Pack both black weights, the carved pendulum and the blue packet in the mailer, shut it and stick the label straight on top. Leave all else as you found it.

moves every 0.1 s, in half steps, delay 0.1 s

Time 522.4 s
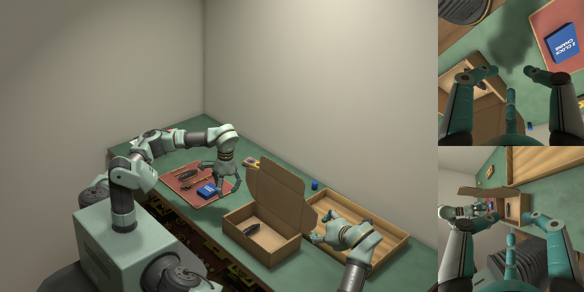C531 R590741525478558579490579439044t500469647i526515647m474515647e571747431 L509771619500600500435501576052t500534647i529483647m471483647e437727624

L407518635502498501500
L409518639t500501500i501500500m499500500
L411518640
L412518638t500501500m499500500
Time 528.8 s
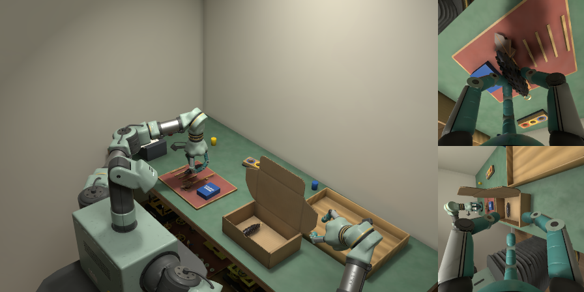C531 R590741525478558579490579439044t500469647i526515647m474515647e571747431 L488777651500600501436499577019t500527647i506489640m495489640e423727626

L582466366
L584470367
L588474371e599504477
L590480372e604506471
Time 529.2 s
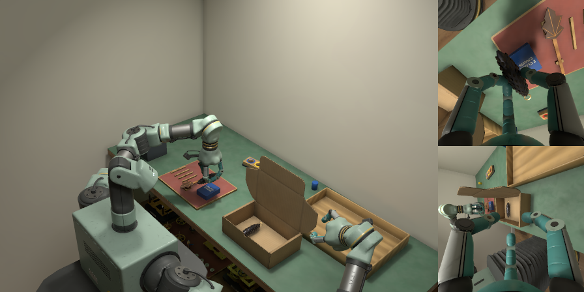C531 R590741525478558579490579439044t500469647i526515647m474515647e571747431 L501772630500600500436500577019t500527647i506489640m495489640e431726625

L595486376
L596492377500498500500
L600496379
L600496379
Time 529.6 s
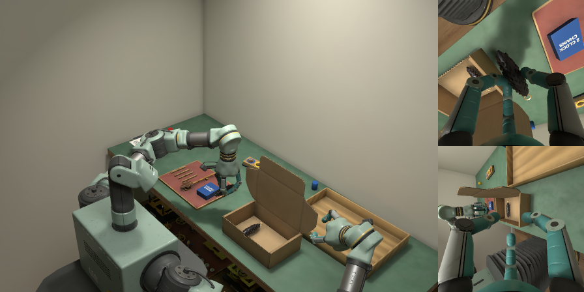C531 R590741525478558579490579439044t500469647i526515647m474515647e571747430 L518770608500600500436500577019t500527647i506489640m495489640e450726619

L602498380
L601498381
L601498381
L599498385
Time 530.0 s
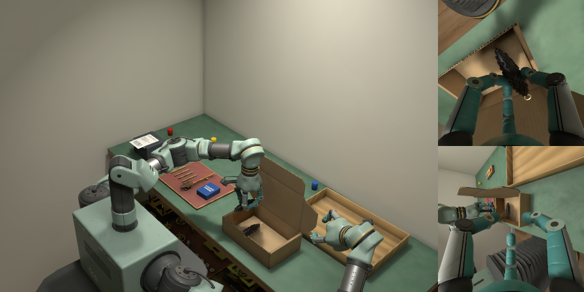C531 R590741525478558579490579439044t500469647i526515647m474515647e571747430 L537770587500600500435500576019t500527647i506489640m495489640e471726606

L591498394
L578498408
L553496432
L534494456
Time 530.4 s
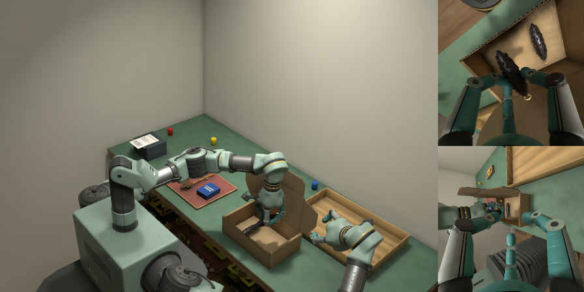C531 R590741525478558579490579439044t500469647i526515647m474515647e571747430 L554771567499600500435500576019t500527647i506489640m495489640e488725588

L514494480
L503494493
hold
hold
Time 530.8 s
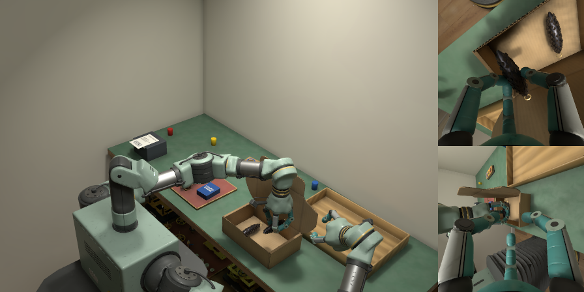C531 R590741525478558579490579439044t500469647i526515647m474515647e571747431 L559771562500600500435500576019t500527647i506489640m495489640e492724581

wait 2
L496496500
L495498502
hold
L495496502
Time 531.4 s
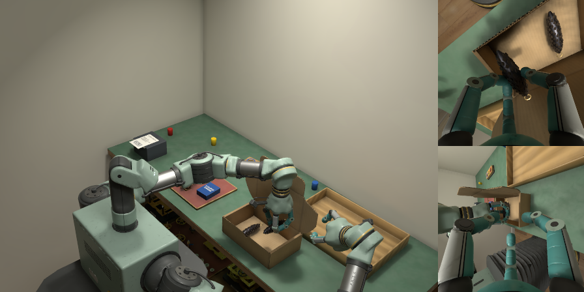C531 R590741525478558579490579439044t500469647i526515647m474515647e571747431 L559771562500600500435500576019t500527647i506489640m495489640e492724581

hold
hold
L496510500
L496528500
L496556500e503550499
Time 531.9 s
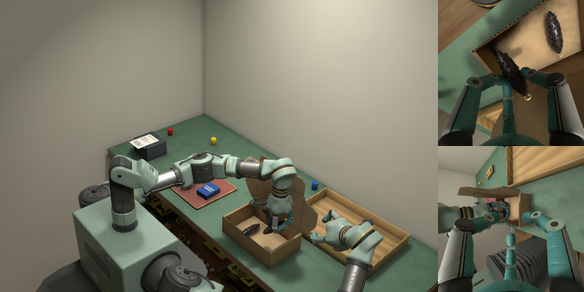C531 R590741525478558579490579439044t500469647i526515647m474515647e571747431 L559772562500600500435500576019t500527647i506489640m495489640e492724582

L496574500
L496584500
L497580501e500546496
L497566501
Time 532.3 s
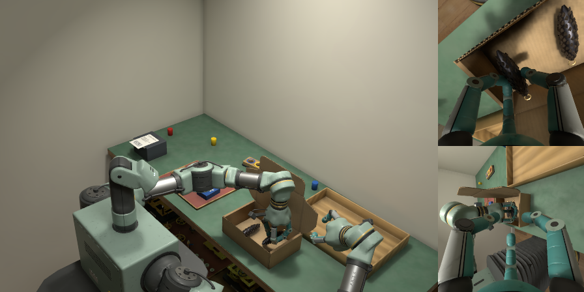C531 R590741525478558579490579439044t500469647i526515647m474515647e571747431 L559786562500600500435500576019t500527647i506489640m495489640e491734582

L496548500
L496530498
L496516498t500474488i484513488m516513488
L496506498t500491497i494505497m506505497
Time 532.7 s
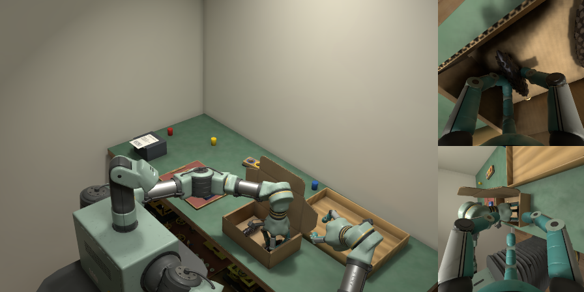C531 R590741525478558579490579439044t500469647i526515647m474515647e571747431 L559795562500600500435500576019t500527647i506489640m495489640e491740582

L496500500t500501500i501500500m499500500
Lt500502500i502500500m498500500
Lt500503500i503499500m497499500
Lt500504500i503499500m497499500
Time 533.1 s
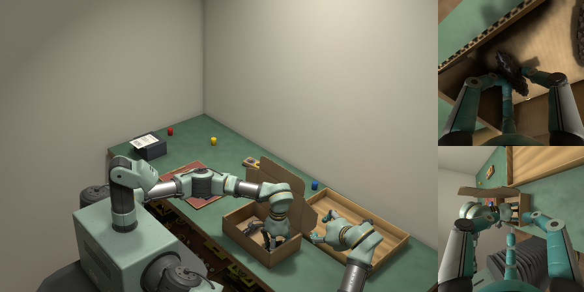C531 R590741525478558579490579439044t500469647i526515647m474515647e571747431 L559796562500600500435500576023t500530647i508487641m493487641e491740582

Lt500504499i513497503m486496503
Lt500501500i517495505m482494505
Lt500498500i519494506m479496506
Li515498504m485499504
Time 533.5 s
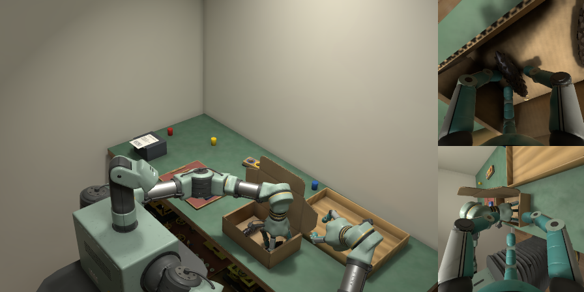C531 R590741525478558579490579439044t500469647i526515647m474515647e571747431 L559796562500600500435500576046t500532647i524483646m476482646e491741582

Li504501501m496502501
Li498503500m502502500
hold
hold
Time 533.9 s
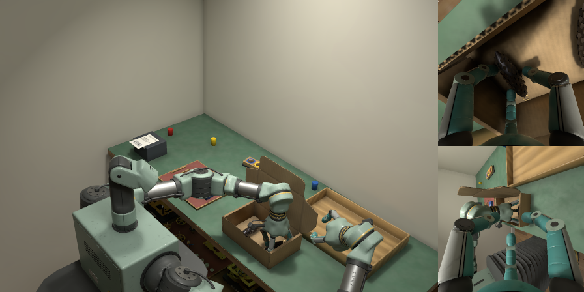C531 R590741525478558579490579439044t500469647i526515647m474515647e571747431 L559796562500600500435500576049t500531647i528484647m471484647e491741582

hold
hold
L496478498
L496456498
L497418501
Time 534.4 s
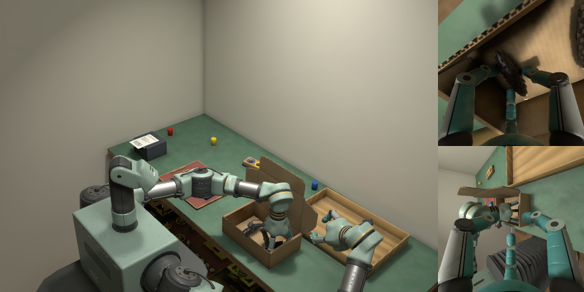C531 R590741525478558579490579439044t500469647i526515647m474515647e571747431 L559795562500600500435500576047t500531647i527484647m473484647e491740582

L494392504t500501500i501500500
L484384515
L469396530500502500500t500502500i502499500m498499500
L442430559500506500500t500502500
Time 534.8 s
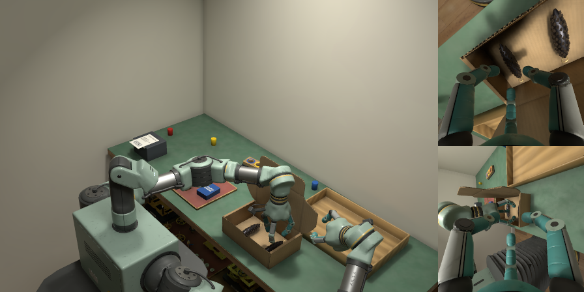C531 R590741525478558579490579439044t500469647i526515647m474515647e571747431 L558777563500600500435500576048t500532647i527484647m473484647e491729583

L419458586500510500500t500503500i503498500m497498500
L398484607499512502500t500503500
L391494617499514502500t500503500i503498500m498499500
L388498618499514502500t500503500i503498500m497499500e392510596
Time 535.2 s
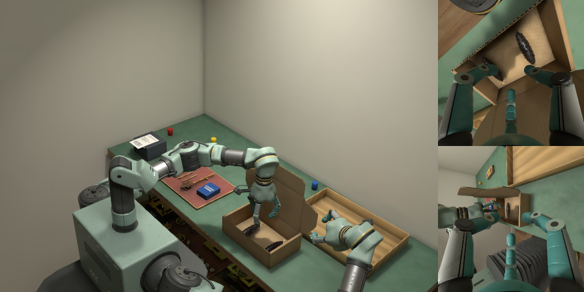C531 R590741525478558579490579439044t500469647i526515647m474515647e571747431 L544770579500600500440500580054t500535647i530483647m470482647e480723598

L388498618500514500500t500503500m497498500
L388498618500514500500t500503500i503498500m497498500
L388498618499514502500t500503500m497498500
L392504620499516502500t500504500i504498500m496498500
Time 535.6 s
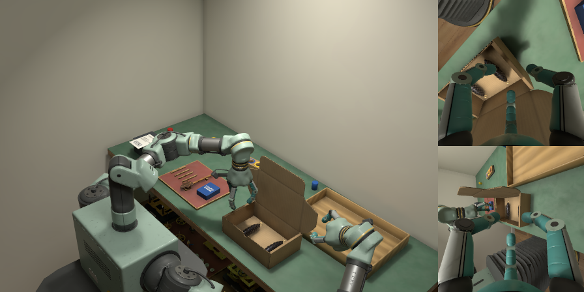C531 R590741525478558579490579439044t500469647i526515647m474515647e571747430 L524770600501600500447500585062t500539647i533481647m467481647e459724614

L397510624499518502500
L406520628500522500500t500507500i506496500m494496500
L415528628500524500500t500503500i503498500m497498500
L427534620500526500500t500508500i507496500m493496500
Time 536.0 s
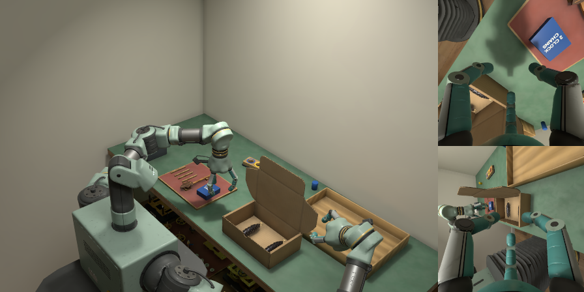C531 R590741525478558579490579439044t500469647i526515647m474515647e571747430 L507773622500600499458501591073t500545647i538478647m462478647e438724623

L440532607502524501500t500503500i503498500m497498500
L457524579502520501500t500506500i505497500m495497500
L472516551502514501500
L485506524
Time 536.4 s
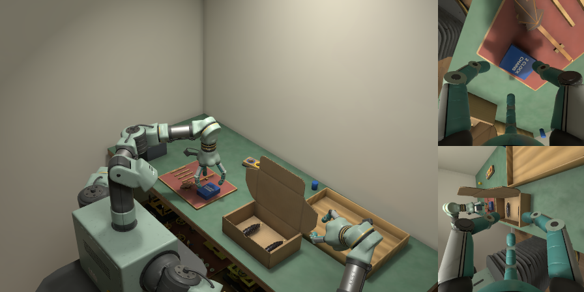C531 R590741525478558579490579439044t500469647i526515647m474515647e571747430 L497778640500600499471501596084t500550647i543475647m457475647e428725626

hold
L497498501
hold
hold
hold
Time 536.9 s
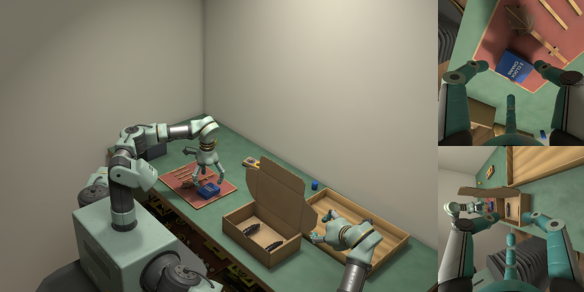C531 R590741525478558579490579439044t500469647i526515647m474515647e571747430 L496779642500600500473500596087t500552647i544474647m455474647e427725626

hold
L499498497
L501498498
hold
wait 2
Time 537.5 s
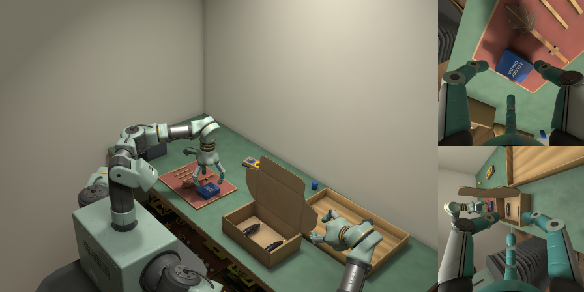C531 R590741525478558579490579439044t500469647i526515647m474515647e571747430 L496779642500600500473500596087t500552647i544474647m455474647e427725626

L498510499
L498524499
L498544499501502498500
L498554499
L498556499
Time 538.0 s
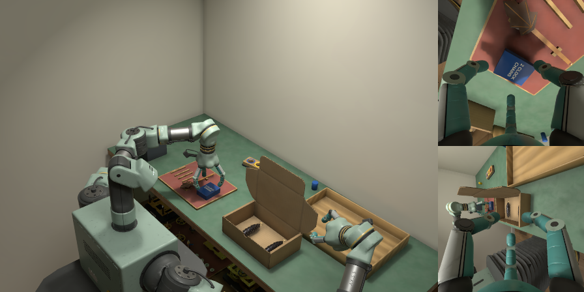C531 R590741525478558579490579439044t500469647i526515647m474515647e571747430 L496783642500600500473500596088t500552647i544474647m455474647e427728626

L498548499
L499534497
L499522497
L499510497
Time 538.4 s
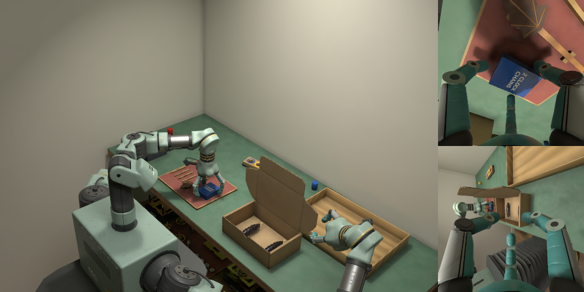C531 R590741525478558579490579439044t500469647i526515647m474515647e571747430 L496792642500600500473500596088t500552647i544474647m455474647e427733626

L498504499
hold
Lt500496500i497502500m503502500
Lt500488500i490506500m510506500
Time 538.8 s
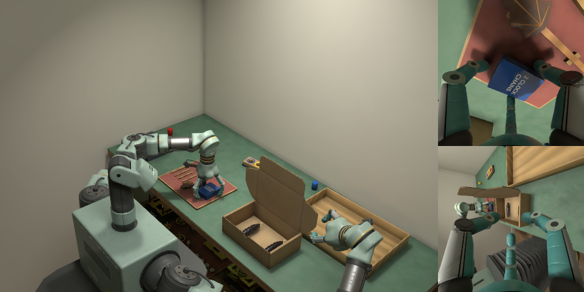C531 R590741525478558579490579439044t500469647i526515647m474515647e571747430 L496794642500600500473500596087t500552647i544474647m456474647e427734626

hold
Lt500488500i490506500m510506500
Lt500496499i495503499m505503499
Lt500485496i482511494m520512494
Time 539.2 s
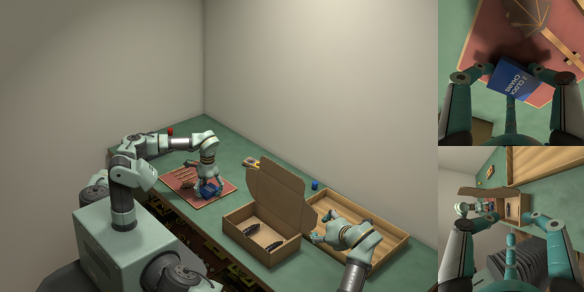C531 R590741525478558579490579439044t500469647i526515647m474515647e571747430 L496794642500600500473500596067t500541647i535480647m464478647e427734626

Lt500473490i468519485m534520484
Lt500467487i462522479m540524478
Li463520480m538524479
hold
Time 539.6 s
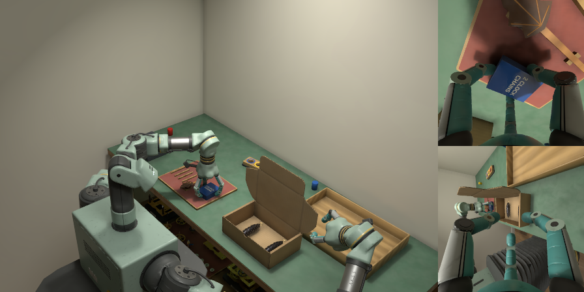C531 R590741525478558579490579439044t500469647i526515647m474515647e571747430 L496794642500600500473500596062t500539646i532482646m466479646e427734626

Li464520481m537525479
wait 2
L498484499
L498468499
L501442494
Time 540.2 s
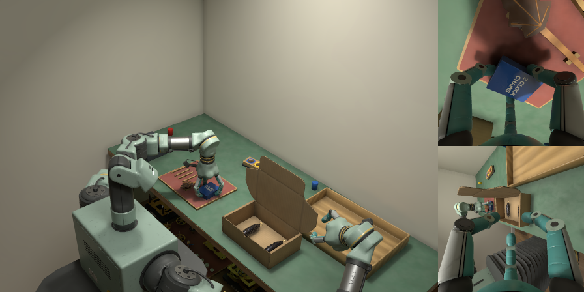C531 R590741525478558579490579439044t500469647i526515647m474515647e571747430 L496793642500600500473500596062t500539646i532481646m466479646e427734626

L506424483500502500500i464520481m537526479
L520412452500504500500
L537414420500506500500
L557426392500508500500
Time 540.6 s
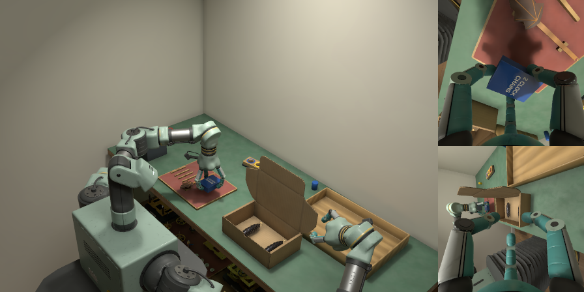C531 R590741525478558579490579439044t500469647i526515647m474515647e571747430 L499781637501600500475500597062t500539646i532481646m466479646e428728626

L571438379499508502500
L588460376499506502500
L601476377
L610492381498502499500i464519481m537527479
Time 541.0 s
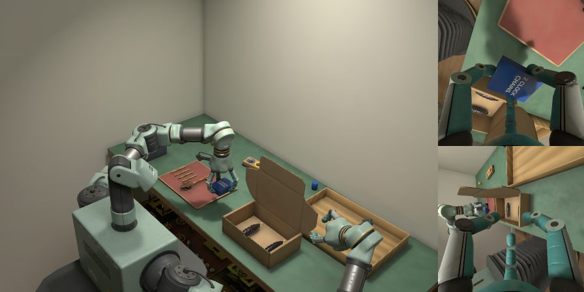C531 R590741525478558579490579439044t500469647i526515647m474515647e571747430 L512771617500600500479500598062t500539646i532481646m466479646e440721622

L615498384498504499500
L617500384
L615502385
L606502395501502498500
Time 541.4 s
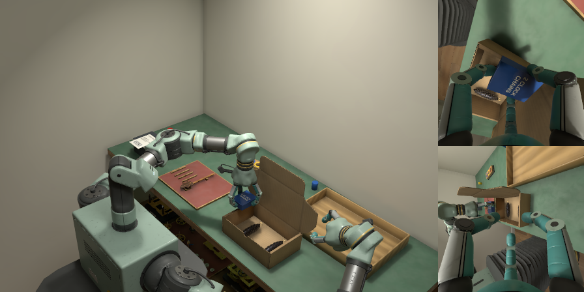C531 R590741525478558579490579439044t500469647i526515647m474515647e571747430 L533771596499600500481500598062t500539646i531481646m465480646e462720612

L591502408
L567498432
L542498456
L521496479i466520482
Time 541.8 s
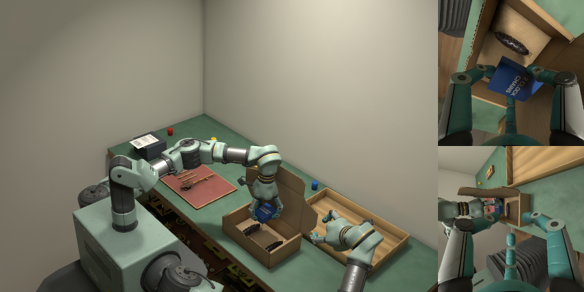C531 R590741525478558579490579439044t500469647i526515647m474515647e571747430 L549772580499600500481500598062t500539646i531481646m465480646e480720597

hold
hold
hold
hold
hold
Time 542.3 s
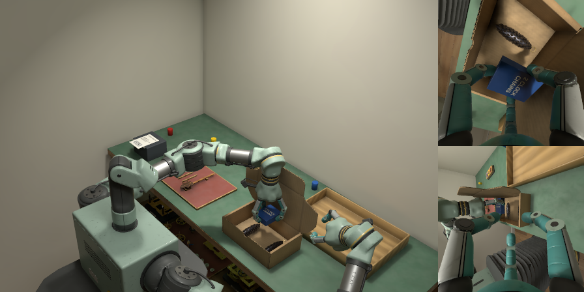C531 R590741525478558579490579439044t500469647i526515647m474515647e571747431 L551771579500600500481500598062t500539646i531481646m465480646e482720594

hold
L494498499
hold
hold
hold
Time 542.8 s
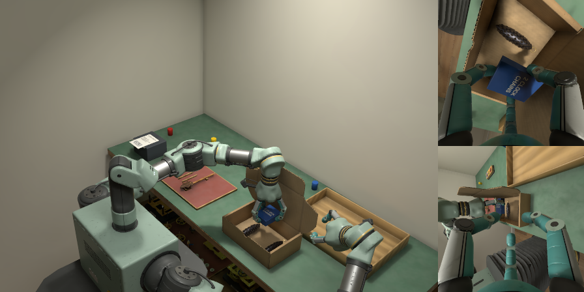C531 R590741525478558579490579439044t500469647i526515647m474515647e571747430 L551772579500600500481500598062t500539646i531481646m465480646e482720594

L497512501
L497530501m537527478
L497556501
L497574501
L497584501
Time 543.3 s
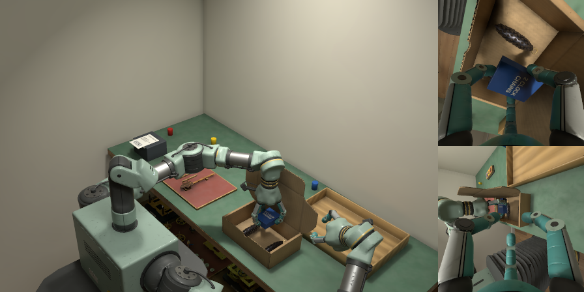C531 R590741525478558579490579439044t500469647i526515647m474515647e571747430 L551777579500600500481500598062t500539646i531481646m465480646e482723595

L497582501
L497566501
L496550500
L496530500
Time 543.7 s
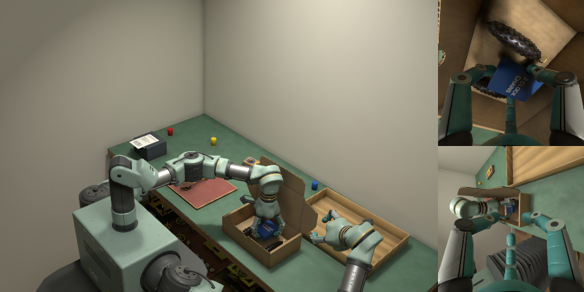C531 R590741525478558579490579439044t500469647i526515647m474515647e571747430 L551791579500600500481500598062t500539646i531481646m465480646e482733595

L496518498t500475492i474515489m530521486
Lt500491498i491506497m511508497
Lt500501500i501500500m499500500
Lt500502500i502499500m499499500
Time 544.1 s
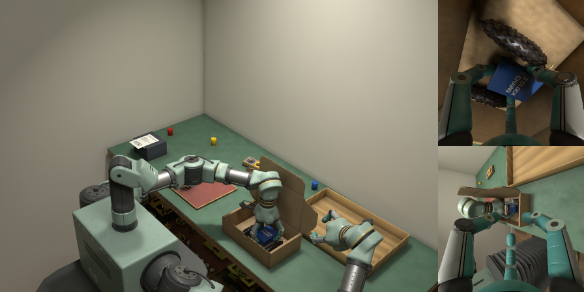C531 R590741525478558579490579439044t500469647i526515647m474515647e571747430 L551796579500600500481500598063t500540646i532481646m465479646e482736595

Lt500503500i502499500m498499500
Lt500503500i503498500m497499500
Lt500504500i505497500m497499500
Lt500504500m498499500
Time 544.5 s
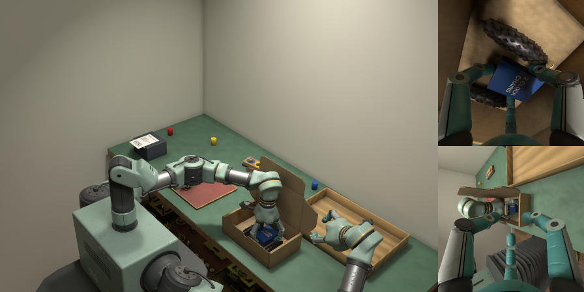C531 R590741525478558579490579439044t500469647i526515647m474515647e571747430 L551796579500600500481500598069t500543646i534480646m462478646e482736595

hold
Lt500503500
Lt500502501i501500501
hold
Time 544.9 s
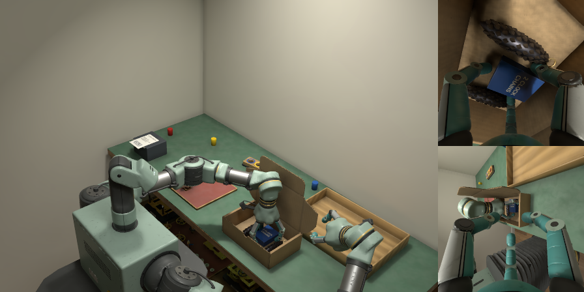C531 R590741525478558579490579439044t500469647i526515647m474515647e571747430 L551796579500600500481500598076t500546646i538477646m460477646e482736595

hold
L496478500
L496454500
L497416501
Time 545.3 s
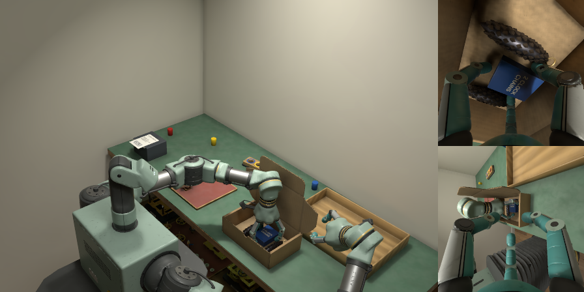C531 R590741525478558579490579439044t500469647i526515647m474515647e571747430 L551795579500600500481500598077t500547647i539477647m460477646e482736595

L494390504t500497500i499501500m501501500
L483384514500498500500t500495499i494504499m506503499
L462398531500496500500t500497500i497502500m503502501
L431432559499490502500t500494499i493504499m506504499
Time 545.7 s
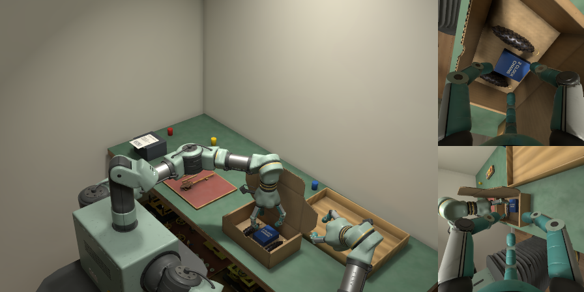C531 R590741525478558579490579439044t500469647i526515647m474515647e571747430 L550777580500600500481500598070t500544647i536479646m463479646e482725596

L406462584500484500500t500485497i484509496m516509496
L387486602498480499500t500498500i499501500m501501500
L379496609498478499500t500492499i490506498m511506498
L378500611499478502500t500501501i504498502m497498502
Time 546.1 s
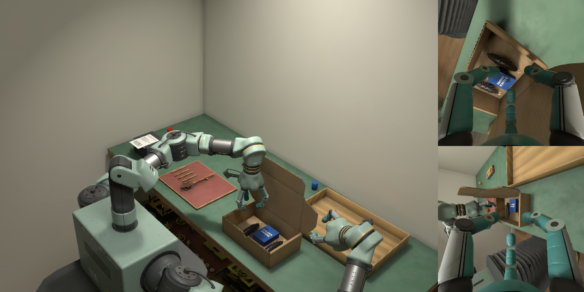C531 R590741525478558579490579439044t500469647i526515647m474515647e571747431 L531770597501600500470500595052t500536646i528484645m471484645e462720612

L379502614499478502500t500494499i493504499m506503499
L386506617499478502500t500499501i502499502m499499502e391516551
L392510624500476500500t500495499i493504498m506504498
L401516628499476502500t500486495i482510492m518511492
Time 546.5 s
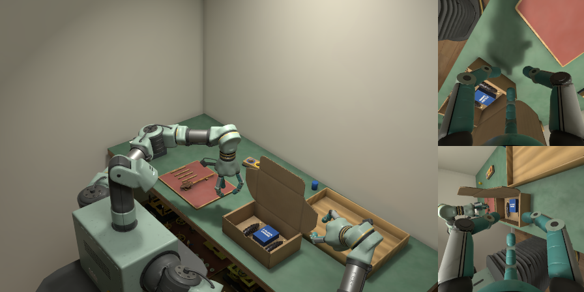C531 R590741525478558579490579439044t500469647i526515647m474515647e571747430 L511771618501600499457501590044t500531646i525486646m475485646e441722622

L408520634502476501500t500497501i497501501m502501501
L415526637502476501500t500500502i502499503m498499503
L420528639502476501500t500502503i504497504m496498504
L427526629500478500500t500497501m500500502
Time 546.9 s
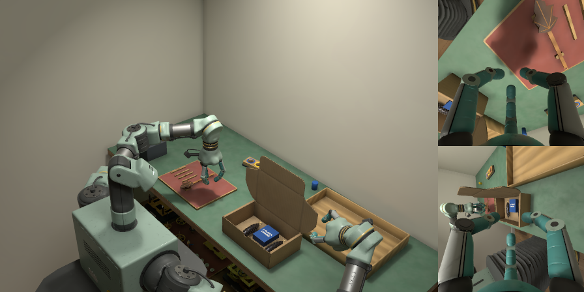C531 R590741525478558579490579439044t500469647i526515647m474515647e571747430 L497775639500600500446500584033t500527646i519489646m480488646e429723625

L437522612500482500500i498501501m502501501
L453516582502486501500t500497500i499501500m501500500
L469510554502490501500t500492497i490506495m510506495
L483502527t500498500i500501500m501500500
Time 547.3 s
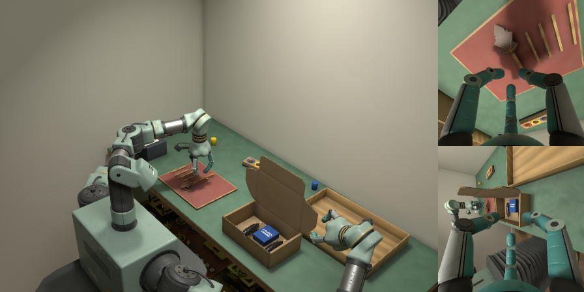C531 R590741525478558579490579439044t500469647i526515647m474515647e571747430 L487780659500600499436501577024t500521646i516490645m483490646e424725626

Lt500496499i494504498m506503498
Lt500503501i504498502m497498502
Lt500502501m497498501
L499498497t500502501
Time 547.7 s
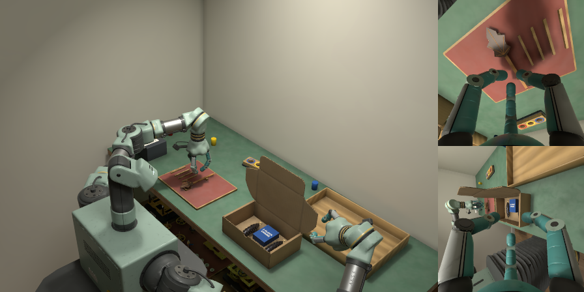C531 R590741525478558579490579439044t500469647i526515647m474515647e571747430 L486780661500600500436500576021t500520646i515492645m485491645e424725626

Lm498499501
Li501499501
L499498497
L502498496
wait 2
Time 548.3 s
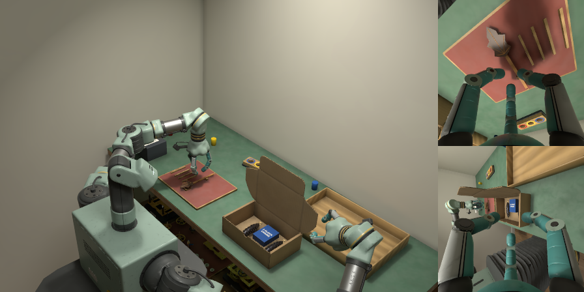C531 R590741525478558579490579439044t500469647i526515647m474515647e571747430 L486780661500600500436500576026t500521646i518490647m482489647e424725626

hold
L497510497
L497524497
L495544496
L497554497
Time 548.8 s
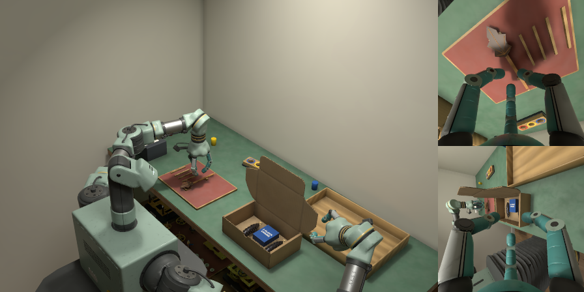C531 R590741525478558579490579439044t500469647i526515647m474515647e571747430 L486783660500600500436500576026t500521646i518490647m482489647e424727626

L497556497
L498548499
L498534499
L496522498
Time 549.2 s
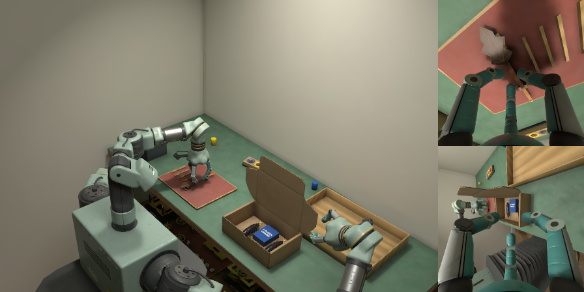C531 R590741525478558579490579439044t500469647i526515647m474515647e571747430 L486792660500600500436500576026t500521646i518490647m482489647e424732626

hold
hold
L499498497
Lt500496500i496502500m504502500
Lt500495500i495503500m504503500
